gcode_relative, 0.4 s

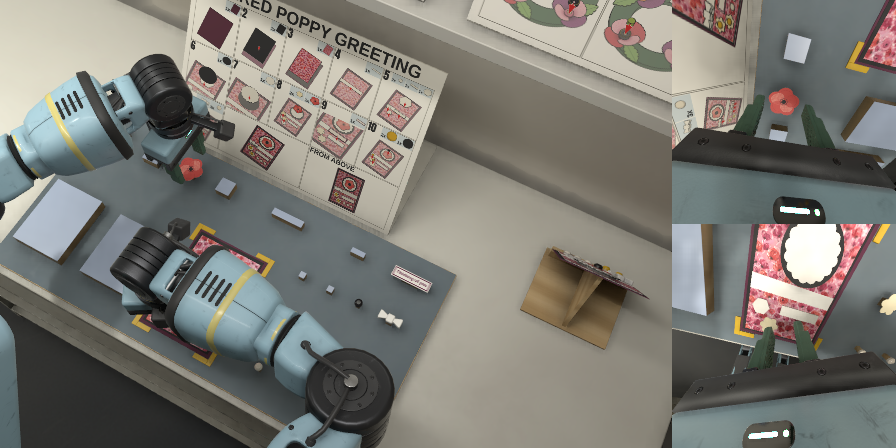R 397 5 47, 0 0 -100, 50 -86 0, 28. L 622 139 51, 0 0 -100, -100 0 0, 53. Base. Camera 211 -362 1107, 37 20 -91, 48 -88 0

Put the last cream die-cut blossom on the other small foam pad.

T1 G91 G1 X41.9 Y-70.3 Z3.4 A0.0 B0.0 C0.0 S32.7
